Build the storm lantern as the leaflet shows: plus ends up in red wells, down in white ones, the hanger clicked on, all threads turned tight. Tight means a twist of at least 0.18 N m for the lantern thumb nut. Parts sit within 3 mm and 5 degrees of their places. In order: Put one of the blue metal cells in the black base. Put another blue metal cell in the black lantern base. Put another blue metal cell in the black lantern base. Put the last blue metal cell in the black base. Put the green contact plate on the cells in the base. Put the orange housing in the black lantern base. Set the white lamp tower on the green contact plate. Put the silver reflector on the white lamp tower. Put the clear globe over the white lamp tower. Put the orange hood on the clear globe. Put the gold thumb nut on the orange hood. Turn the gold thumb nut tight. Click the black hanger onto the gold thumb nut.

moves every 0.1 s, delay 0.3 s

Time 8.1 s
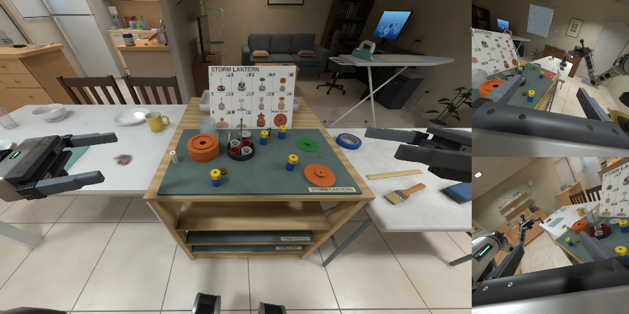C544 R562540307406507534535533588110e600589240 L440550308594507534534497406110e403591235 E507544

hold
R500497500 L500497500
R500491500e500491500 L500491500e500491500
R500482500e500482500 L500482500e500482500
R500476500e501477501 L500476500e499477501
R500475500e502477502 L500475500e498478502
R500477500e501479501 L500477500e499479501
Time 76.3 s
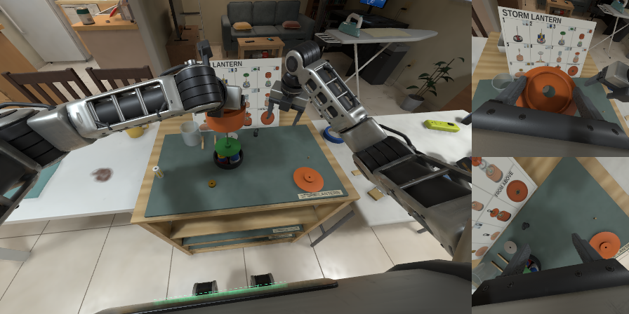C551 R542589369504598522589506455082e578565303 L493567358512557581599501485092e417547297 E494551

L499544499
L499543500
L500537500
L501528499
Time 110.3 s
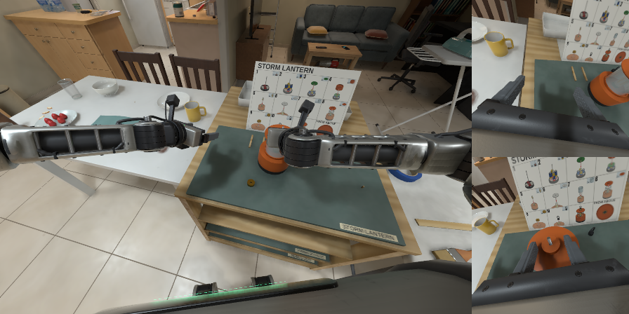C551 R538587350509552585599500489052e604551294 L473592358537557574589500455097e393538283 E494551

R482488483489496499500
R478492486486495499500
R477498486484495498500
R478507487483494498500
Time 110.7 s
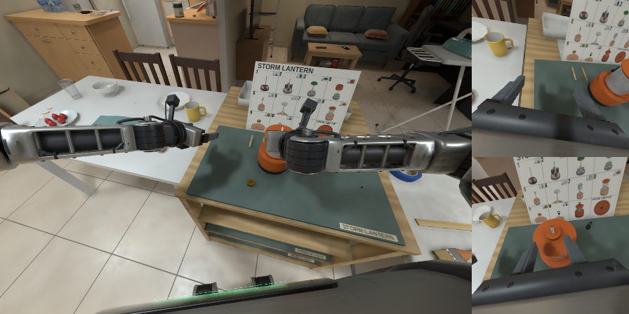C551 R533582341507560580600498493052e602550297 L473592358537557574589500455097e393538283 E494551

R480515488483494499500
R482523488484494499500
R484528489484494499500
R487531490483494499500
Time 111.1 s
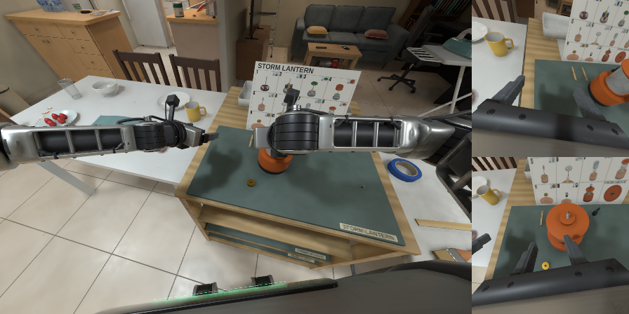C551 R524584335503577563600495502052e594549302 L473592358537557574589500455097e393538283 E494551

R490532491483495499500
R492533492484494499500
R493533492484494499500
R494533493483494498500
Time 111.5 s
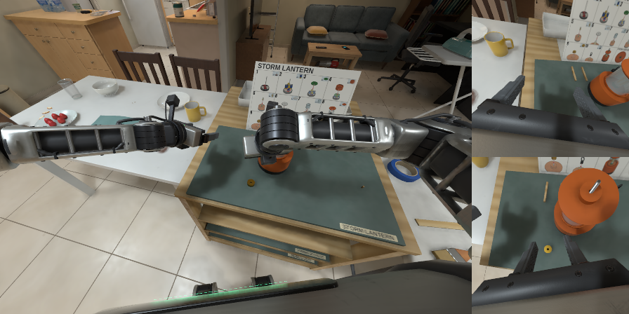C551 R518598331500591542599495512052e590553303 L473592358537557574589500455097e393538283 E494551

R495532494484494498500
R496531494485495499500
R497528494486495499500
R498521496489496499500
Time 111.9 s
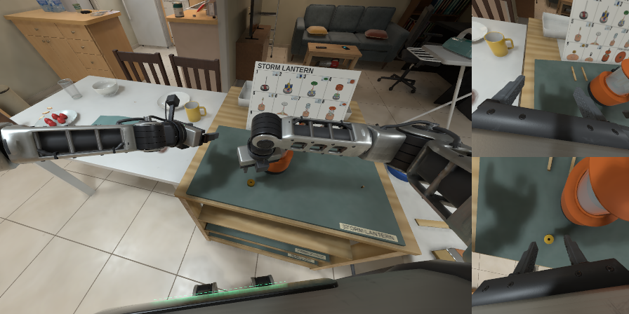C551 R516612328500598518597496522052e586558303 L473592358537557574589500455097e393538283 E494551

R499514498493498500500
R500507499497499500500
R500503499499499500500
hold
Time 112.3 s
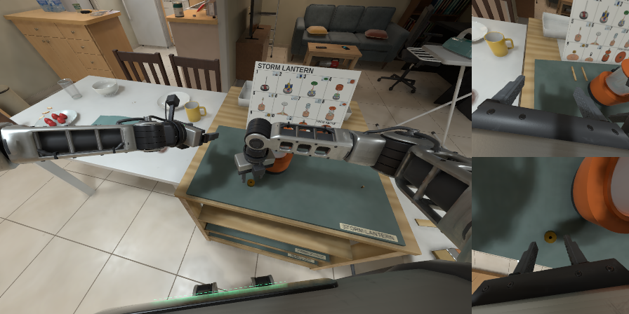C551 R515622326500600502596499528052e583561303 L473592358537557574589500455097e393538283 E494551

hold
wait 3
R500507500
R500514501
R500515500
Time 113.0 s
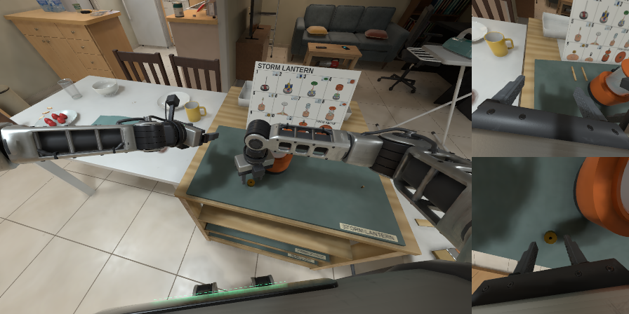C551 R515622326500600501596500529052e583561303 L473592358537557574589500455097e393538283 E494551

R500512500
R500508500
R501504500
hold
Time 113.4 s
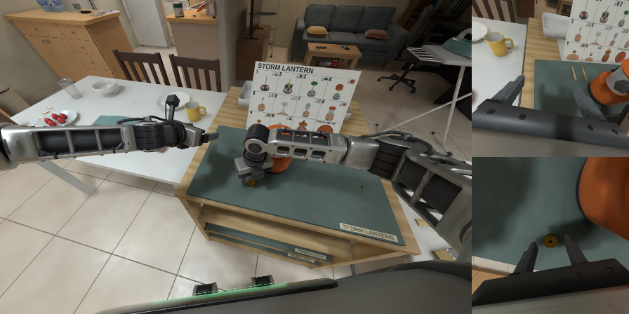C551 R514628326500600501596500529052e582563302 L473592358537557574589500455097e393538283 E494551

hold
R500500501500501500460
R500500501500501500460
R499500500500500500460
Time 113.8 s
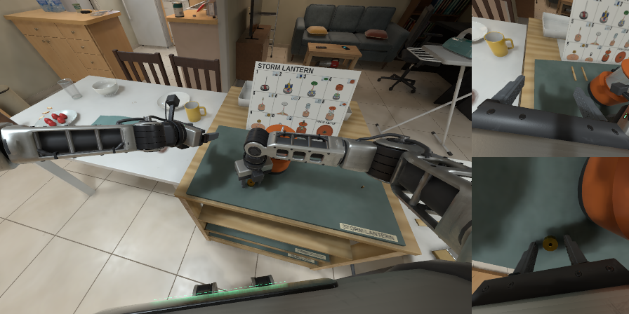C551 R515629326500600501596500529052e582564302 L473592358537557574589500455097e393538283 E494551

hold
R500498500
R500492500
R500483499
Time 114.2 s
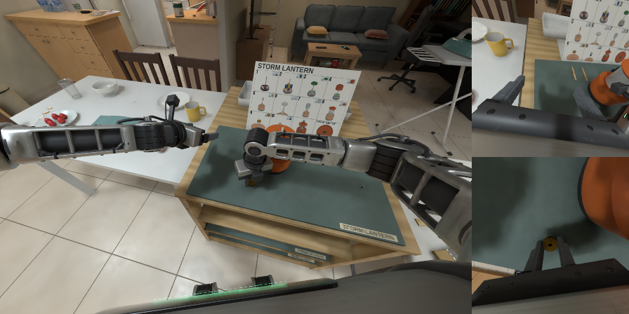C551 R515629326500600501596500528027e582564302 L473592358537557574589500455097e393538283 E494551

R501473495
R502466491
R503460490
R506456491
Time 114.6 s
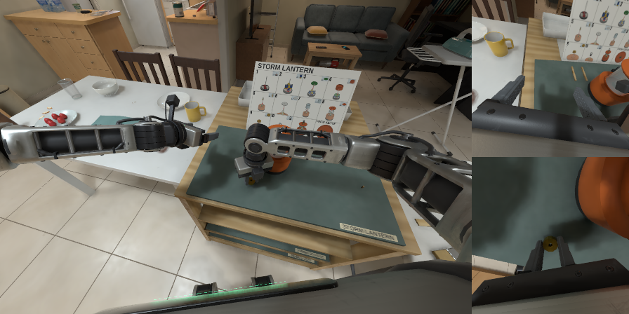C551 R515622325500600501596500528027e583561303 L473592358537557574589500455097e393538283 E494551

R512455498
R518456508
R522460517
R525464523
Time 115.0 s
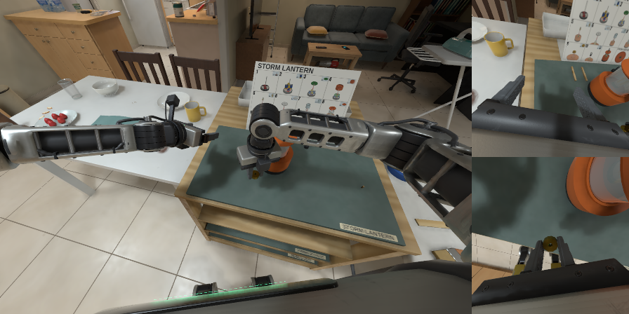C551 R518604322500600501596500528027e588554304 L473592358537557574589500455097e393538283 E494551

R526466528
R526468531
R524473533
R521477535e503480503
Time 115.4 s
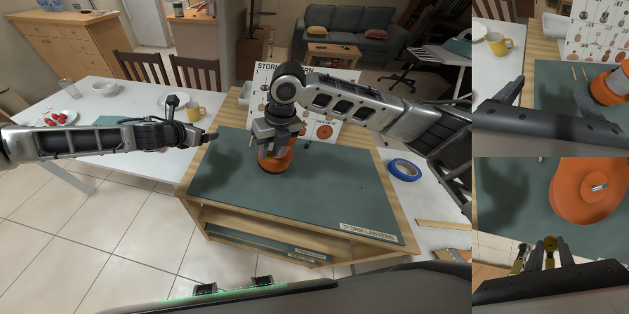C551 R528587331500600501596500528027e594545304 L473592358537557574589500455097e393538283 E494551

R515485533e497482506
R510494529
R506503519
R503508509
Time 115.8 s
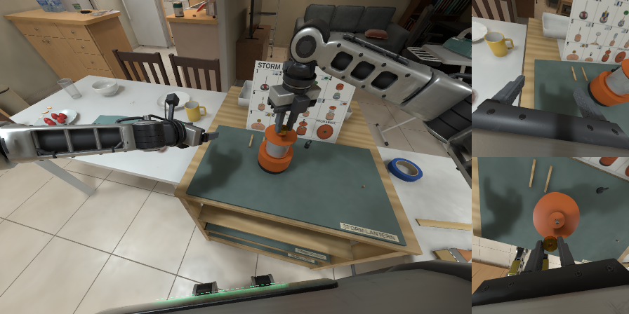C551 R537576346500600500596500528027e595536305 L473591358537557573589500455097e393537283 E494551

R501507503
hold
hold
hold
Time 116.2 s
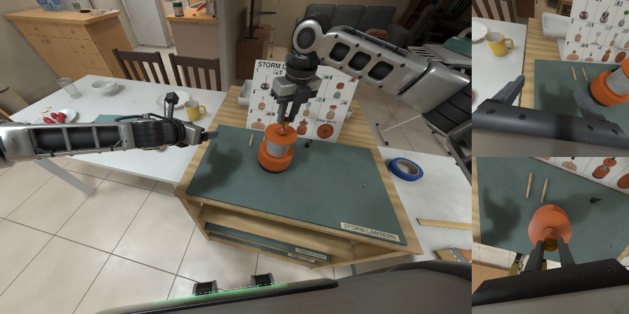C551 R539578351500600501596499528027e593536306 L473590358537557574589500455097e393537283 E494551

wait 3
R500503500
R499506500
R500508500
R500508500
R500508500
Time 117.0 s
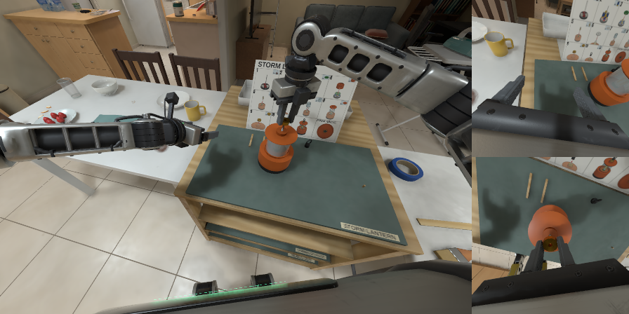C551 R539579351500600501596499528027e593537306 L473590358537557574589500455097e393537283 E494551

R500509500
R500509500
R500508500
R500505500
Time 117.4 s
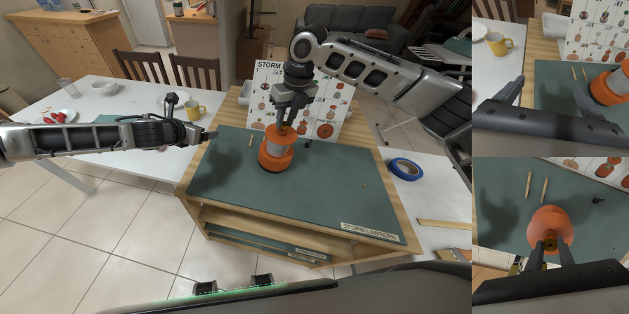C551 R539582351500600501596499528027e593538306 L473590358537557574589500455097e393537283 E494551

R500502500
hold
hold
R500502500500523500500
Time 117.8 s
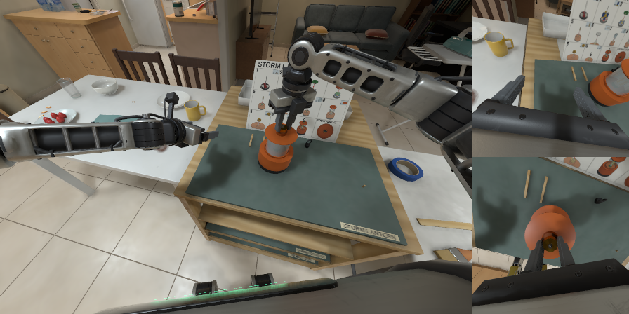C551 R539585351500600501596499528027e594539305 L473590358537557574589500455097e393537283 E494551

R500502500500545500500
R500502500500554500500
R500502500500555500500e499503500
R500502500500555500500
R500502500500556500500
